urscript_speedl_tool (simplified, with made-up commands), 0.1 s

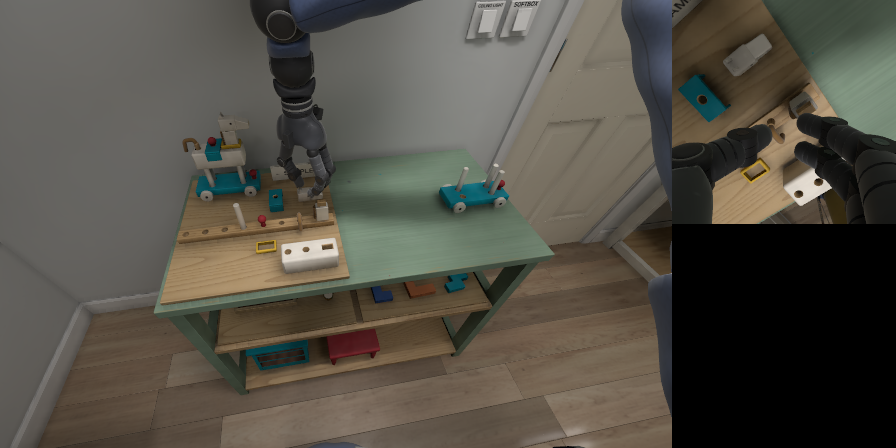R -70 443 549, 3 100 -1, 86 -3 -50, 22, tips 0 -23 176, 15 22 178, -15 22 178. Camera 589, 0 73 68, 100 0 0

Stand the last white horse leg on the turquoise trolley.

speedl(in_tool([-0.166, -0.174, -0.006, 0.04, 0.02, 0.00]), a=5)
rq_move(218)
set_thumb([0.000, 0.000, 0.000])
set_index([0.000, 0.000, 0.000])
set_middle([0.000, 0.000, 0.000])
